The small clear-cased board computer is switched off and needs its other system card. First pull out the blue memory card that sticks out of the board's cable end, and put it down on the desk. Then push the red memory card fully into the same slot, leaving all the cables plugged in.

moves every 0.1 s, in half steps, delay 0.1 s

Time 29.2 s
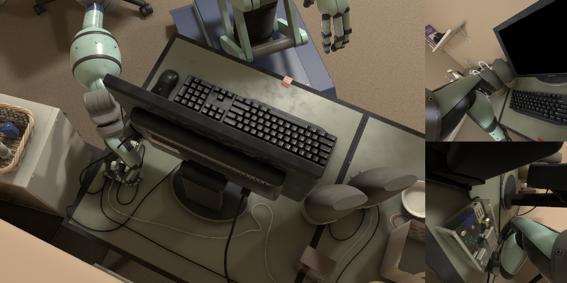C570 R438804330464570439591515462009t516530607i518562608m506545563r490543556e422766449 L554725394500600499467500594096t515512623i521394624m504394625r487393622e618691455

R498506500535500488500t500500498m500500502r500499502e555492431
R502504504510500495500t500500499i500496499m500500503r500499503
R498498508476500507500t501501499i500496499
R499492510453500514500t501503498i500495498
R498492508461500512500t501504498i501495498m500500499r500500499
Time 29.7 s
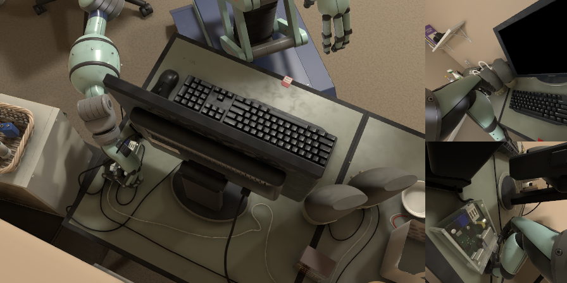C570 R438804330465573441592515463010t516528607i518562608m506545566r490542559e425766446 L554725394500600499467500594096t515512623i521394624m504394625r487393622e618691455

R498496506486500505500i501494498m500500498
R498504500522500493500t500502498i501496499r500500498
R496508498547502486500t500501498i501497499m500500501r499500500e552480417
R498506500537500488500r500500501e552488429
R502504504512500495500i500496498m500499502r500499502
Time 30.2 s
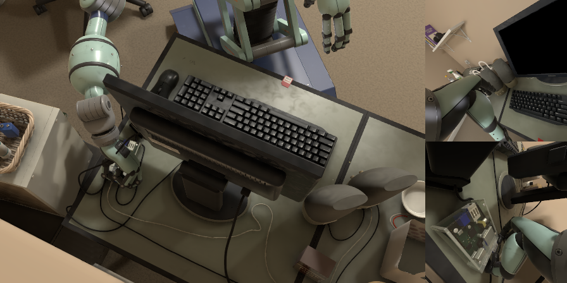C570 R438805330467579449592516464010t516529607i518562609m506545565r489542557e426766445 L554725394500600499467500594096t515512623i521394624m504394625r487393622e618691455

R500498508478500505500
R501492510453500514500t501503498i501495498
R499492510459500512500i501495498m500500499r500501499
R498496506484500503500t500504497m500501498r500501498
R498504500520500493500
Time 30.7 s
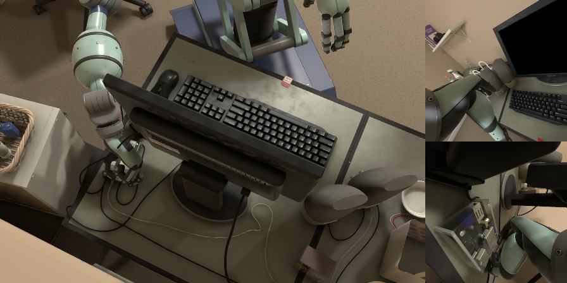C570 R438803330463564433591513462009t517529607i518562608m506544565r490542558e423770452 L554725394500600499467500594096t515512623i521394624m504394625r487393622e618691455

R498510498545502486500t499501498i500497499
R498506500537500488500m500500501r500500501
Ri501496499m500499502
R498498506482500505500t501502498i501495498
R498492508455502514500t502503498m500499500
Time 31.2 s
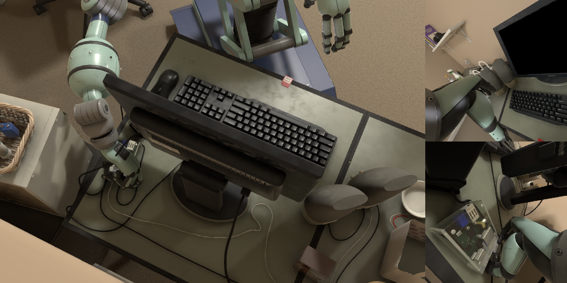C570 R438805330467579449592515465010t516528606i518562608m506544566r490542558e427765442 L554725394500600499467500594096t515512623i521394624m504394625r487393622e618691455

R498492508459500514500t501504498i501494498m500501498r500500499
R498494506480500505500
R498502500512500495500t500503498i501495499m500501498r500501498
R498508498541502486500t500501498i500497499r500500499
R498506500541500486500m500499501r500500501
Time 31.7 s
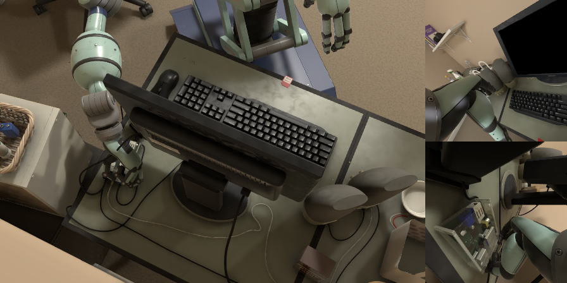C570 R438804330464571439592515463009t516529607i518562609m506545564r490543557e424768450 L554725394500600499467500594096t515512623i521394624m504394625r487393622e618691455

R498502504522500493500i500496498m500499503r500499502
R498500506488500505500i501495498
R498494508459500512500t501503498m500500501
R499492510455500512500i501494498m500501498r500500499
R498494506474500507500t500504498r500501498
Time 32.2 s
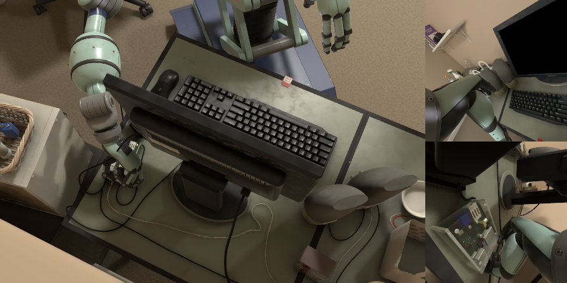C570 R438804330464569437592514463009t516529607i518562608m506544566r490542558e424767448 L554725394500600499467500594096t515512623i521394624m504394625r487393622e618691455

R498500502506500498500m500501498
R496508498539502488500t500501498i501496499m500500499e546484428
R498508500545502486500i500497499m500499501r500499501e558484419
R502504504526500491500i501496498m500499502r500499502
Rt501502498i501495498
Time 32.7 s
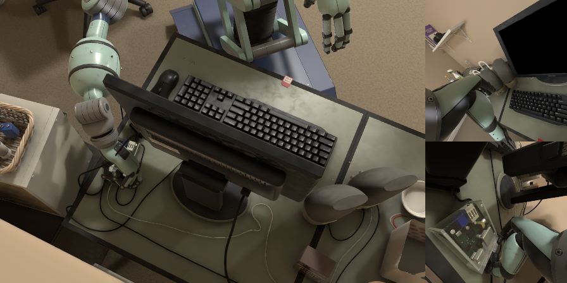C570 R438805330468581451592516465010t516528606i518562608m506544565r490542558e428765442 L554725394499600499467500594096t515512623i521394624m504394625r487393622e618691455

Rt501503498
R498502504t501504498i501495498m500501499r500501499
Ri501494498m500501498r500501498
Rt501504497
Rm500500498
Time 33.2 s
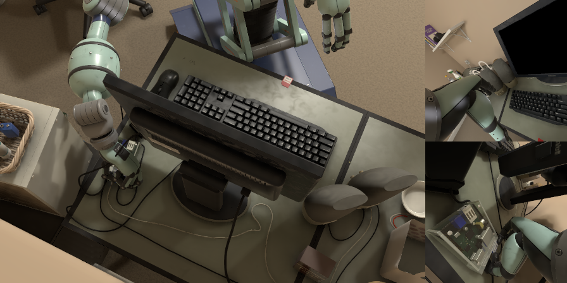C570 R438805330468581451592516465009t516529607i518562608m506545564r490543557e428765442 L554725394500600499467500594096t515512623i521394624m504394625r487393622e618691455

Rr500500499
R498500504500500498500t500502499i500497499
R496496506504498496500t500499500i500499500m500500501r500500501
R496494506506498492500i500501500r500500501
R496496508509498489500t500499500
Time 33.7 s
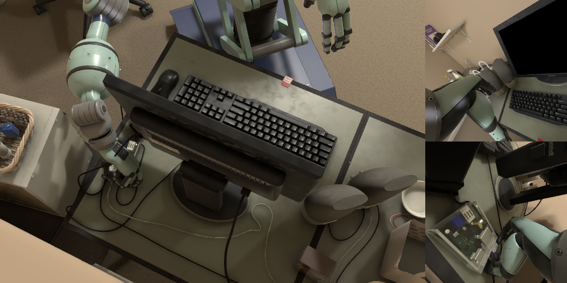C570 R438804330471583453593514467010t516528607i518563609m506545564r490543557e428764441 L554725394500600499467500594096t515512623i521394624m504394625r487393622e618691455

R499498510511498487500t500499500i500501500
R501498510513500487500t500498500i500501500
R501498510512500491500t500497500i500502500
R503498512508498496500
R501502510504498498500
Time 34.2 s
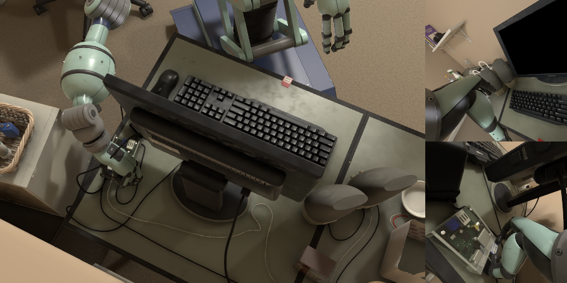C570 R439804332479590462595509470014t515526607i518565609m506545564r490543557e430762437 L554725394500600499467500594096t515512623i521394624m504394625r487393622e618691455

R498504506t501499500
hold
hold
R498500506t502499501
R498496506
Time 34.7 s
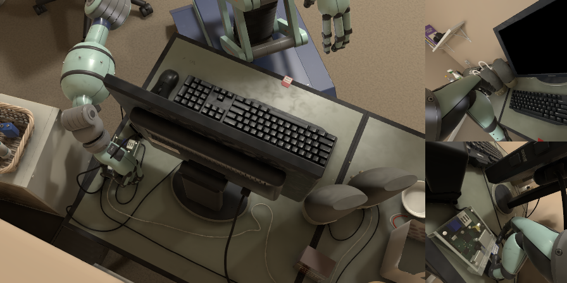C570 R439804333479590462595509470015t514526606i518565609m506545564r490543557e430762437 L554725394500600499467500594096t515512623i521394624m504394625r487393622e618691455

R498496508
R499496512t502500501
R499498512
R501500510
R502504508t501500500
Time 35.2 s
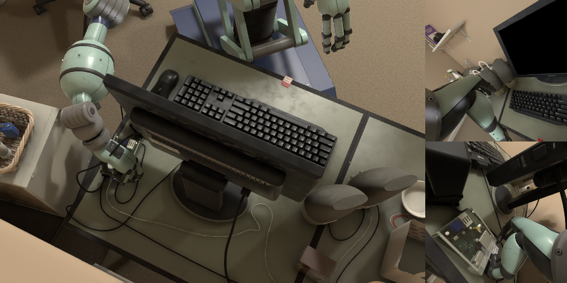C570 R439804334479590462595509470014t516526607i518565609m506545564r490543557e429763438 L554725394500600499467500594096t515512623i521394624m504394625r487393622e618691455

R500506506
R500506506
hold
hold
R502504504502500508500
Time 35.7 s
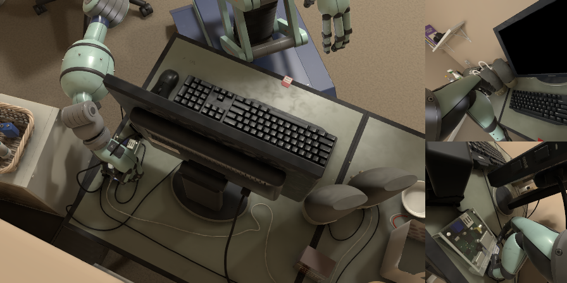C570 R439804334479590462595509470014t515526607i518565609m506545564r490543557e429763439 L554725394500600499467500594096t515512623i521394624m504394625r487393622e618691455

R502504504505500518500
R502506502507502522500
R502506504507502520500t502500500
R502506504505500512500
hold
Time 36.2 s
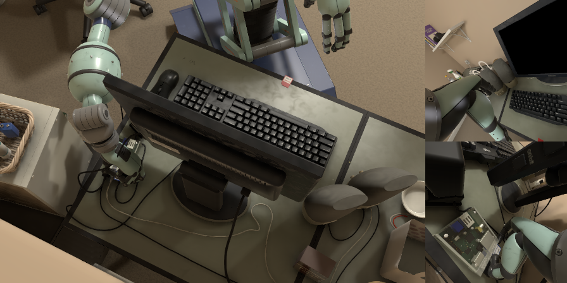C570 R439805334465588467592526471014t516526607i518565609m506545564r490543557e430761436 L554725394500600499467500594096t515512623i521394624m504394625r487393622e618691455

R500504504
hold
hold
hold
R498504506t502500499i500496499m500499510r500497509
